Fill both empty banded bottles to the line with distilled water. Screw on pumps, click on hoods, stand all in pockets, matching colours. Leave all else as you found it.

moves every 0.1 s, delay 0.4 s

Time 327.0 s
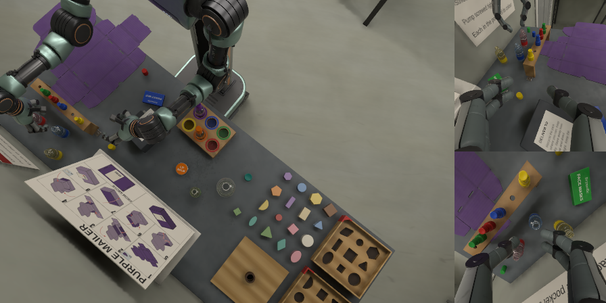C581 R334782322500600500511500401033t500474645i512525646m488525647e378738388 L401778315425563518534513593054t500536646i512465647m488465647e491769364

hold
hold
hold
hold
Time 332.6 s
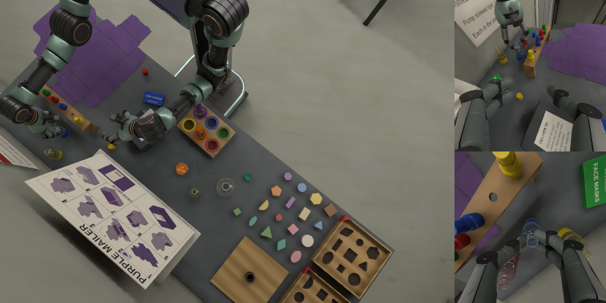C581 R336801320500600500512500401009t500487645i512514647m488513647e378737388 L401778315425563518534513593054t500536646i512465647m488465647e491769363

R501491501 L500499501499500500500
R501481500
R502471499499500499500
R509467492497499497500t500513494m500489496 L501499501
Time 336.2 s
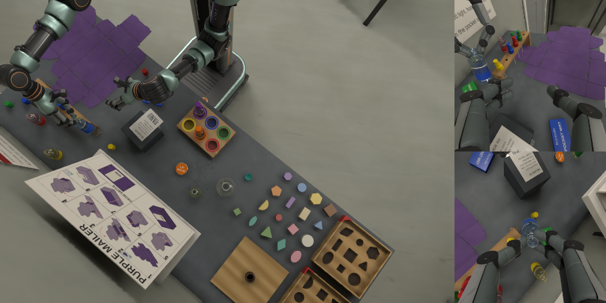C581 R366777321534591474519467408008t500488645i512514646m488513647e381724408 L402778344425563518533514593054t500536646i512465647m488465647e492769394

hold
hold
hold
hold
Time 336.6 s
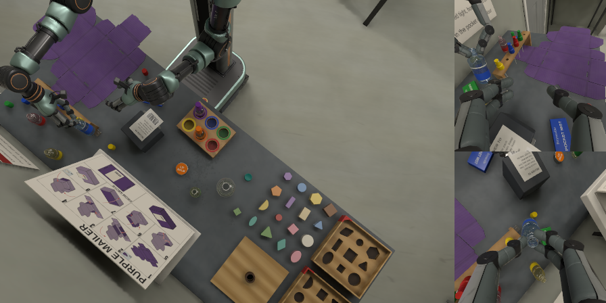C581 R366776322534591474519466408008t500488645i512514646m488513647e382725409 L403777346425563517534514593054t500536646i512465647m488465647e492769394

hold
Rt500516493m500486494
hold
hold
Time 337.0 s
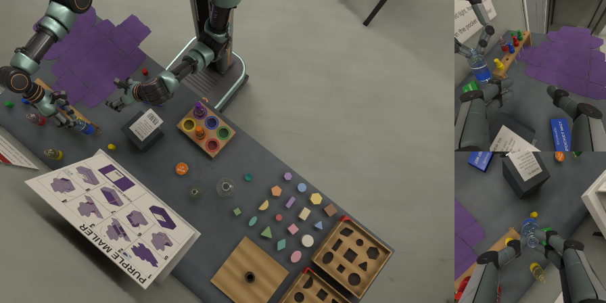C581 R366776321534591474519467408008t500488645i512514646m488513647e382725409 L402778345425563518533514593054t500536646i512465647m488465647e492769394

R499497501 L498498498
R496494500499500501500 L495496494499499501500
R492486498497500503500 L489493486498498502500
R489476495496500504500 L482489476496497503500
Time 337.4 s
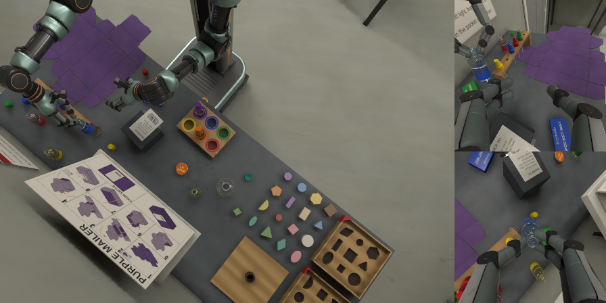C581 R366776322534591474519467408008t500488645i512514646m488512647e382725409 L403778346425563517534514593054t500536646i512465647m488465647e492769394

R492471492495499504500 L476485468495496503500
R497469488495499505500 L472482463495495504500
R503476488496499504500 L471482462495495505500
R506483490498500503500 L472482461495495505500
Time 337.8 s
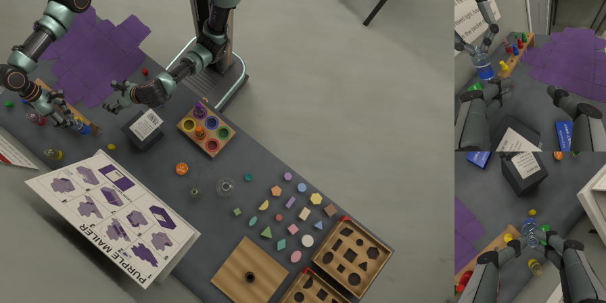C581 R363771320531591471520464409008t500488645i512514646m488512647e381724408 L398775339423562514531517593054t500536646i512465647m488465647e489768390

R505492496499500502500 L473484463496496504500
L474486465497496504500
R501498502 L480490473498497504500
L486492482498498503500
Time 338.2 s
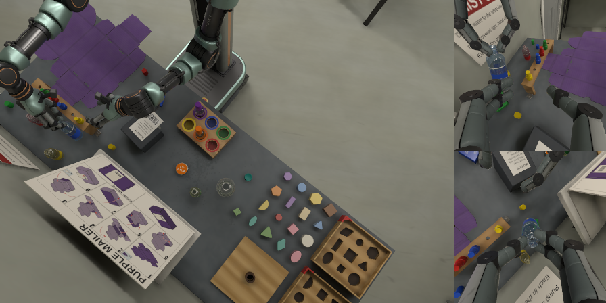C581 R363762315526591467523461411008t500488645i512514646m488512647e382719406 L386769323419558505524525594054t500536646i512465647m488465647e480764379

L493495491
hold
hold
hold
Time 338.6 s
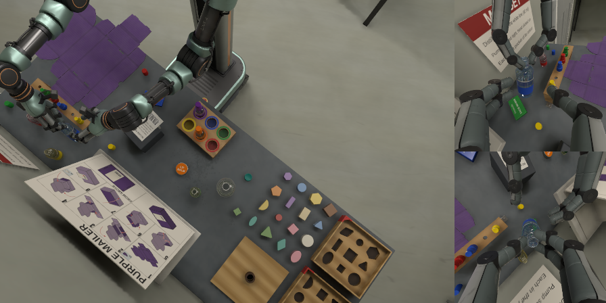C581 R363761314525591466523461411008t500488645i512514646m488512647e382719406 L378765311416554500519529594054t500536646i512465647m488465647e474758370

hold
hold
hold
hold
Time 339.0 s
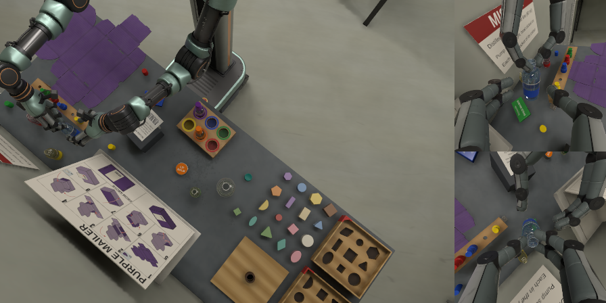C581 R363761314525591466523461411008t500488645i512514646m488512647e382719406 L377764310416554500518530594054t500536646i512465647m488465647e474758370

hold
R501499503
hold
R501499503
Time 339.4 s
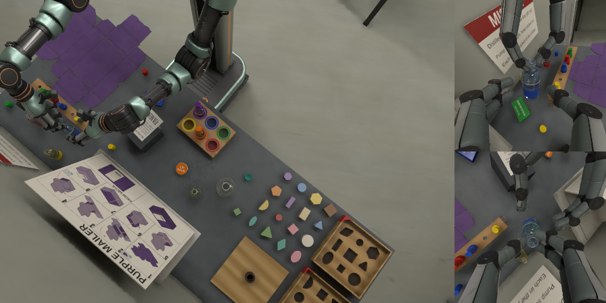C581 R363761314525591466523461411008t500488645i512514646m488512647e382719406 L377764310416554500518530594054t500536646i512465647m488465647e474758370

hold
hold
hold
hold
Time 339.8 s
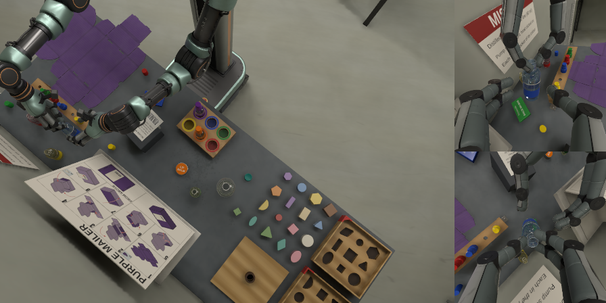C581 R363761314525591466523461411008t500488645i512514646m488512647e382720406 L377764310416554500518530594054t500536646i512465647m488465647e474758370

hold
hold
hold
hold
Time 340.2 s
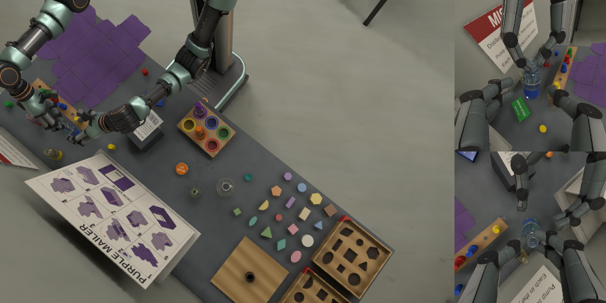C581 R363761314525591466523461411008t500488645i512514646m488512647e382720406 L377764310416554500518530594054t500536646i512465647m488465647e474758370

hold
hold
L497501502501499500500
L493504503502499500500t500496500i500504500m500504500
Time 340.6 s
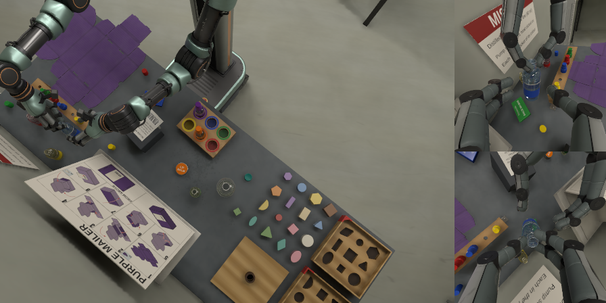C581 R363761314525591466523461411008t500488645i512514646m488512647e382720406 L377764310416554500518530594054t500536646i512465647m488465647e474758370

L488507503503500501500t500492499i500506499m500506499
L485510503503500501500t500497500i500503500m500503500
L485509502t500490498i500508499m500508499
L487507503502499500500t500497500i500504500m500503500
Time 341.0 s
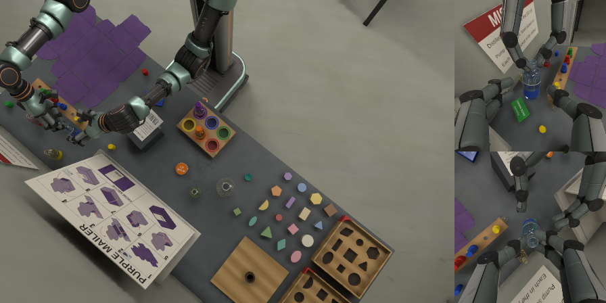C581 R364761314525591466523461411008t500488645i512514646m488512647e382720406 L376765310416554500518528594053t500535646i512466647m488466647e473757370

L491505502t500496500i500505500m500504500
L494504502t500497501i500501501m500504501
R501498502t500515493i500486494 L496502501i500499501
Lt500501500i500501500m500499500
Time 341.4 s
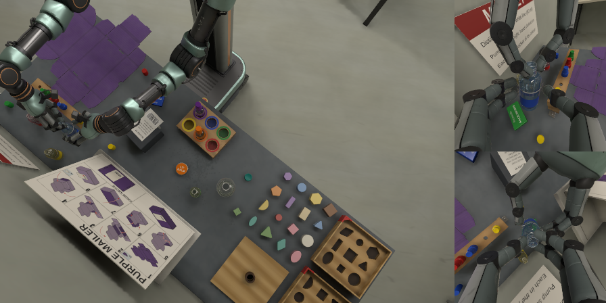C581 R363761314525591466523461411008t500488645i512514646m488512647e382720406 L370769311415553502517525595037t500526644i512473646m488473646e469756370

Lt500489496i500510497m500508497
Lt500477491i500519494m500518494
Lt500470486i500524491m500524491
hold
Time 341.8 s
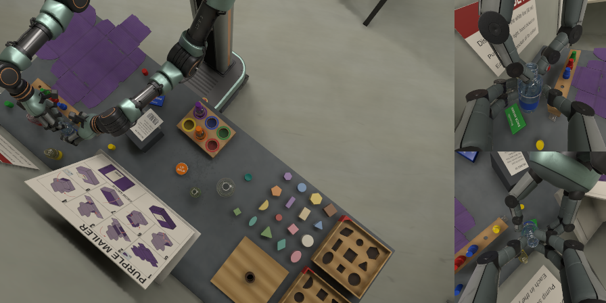C581 R363761314525591466523461411008t500488645i512514646m488512647e382720406 L368770311415553501517524595035t500526646i512473647m488474647e468755370

Lt500471486i500524491m500524491
Lm500524492
Lt500472487
hold
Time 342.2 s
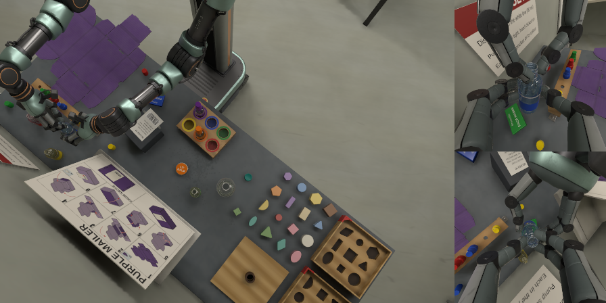C581 R363761314525591466523461411007t500488645i512514646m488512647e382720406 L368771311415553501517524595030t500523644i512476646m488476646e468755370

hold
hold
hold
hold
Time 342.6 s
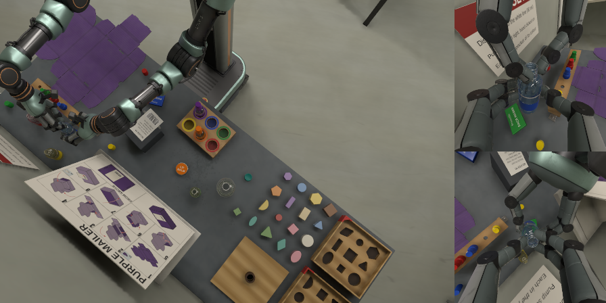C581 R363761314525591466523461411007t500488645i512514646m488512646e382720406 L368771311415553501517524595030t500523644i512476646m488476646e468755370

hold
hold
Rt500511496i500489496m500490496
Rt500504499i500496499m500496499
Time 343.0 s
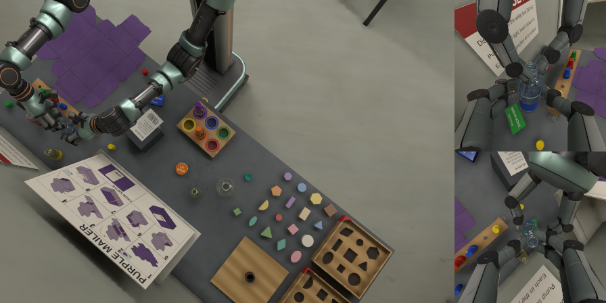C581 R363761314525591466523461411007t500488645i512514646m488512646e382720406 L368771311415553501517525595030t500523644i512476646m488476646e468755370

Rt500499500i500501500m500501500
Rt500498500i500502500m500502500
Rt500497499i500503499m500503499
Rt500496499i500504499m500504499 L501498502
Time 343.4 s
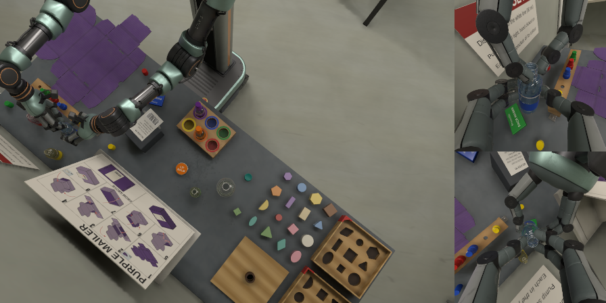C581 R363761314525591466523461411008t500488646i512514647m488512647e382720406 L368771311415553501517524595030t500523644i512476646m488476646e468755370

Rt500489500i500511500m500512500
Ri500511500m500510500
Ri500506500
Rt500497500i500501500m500502500
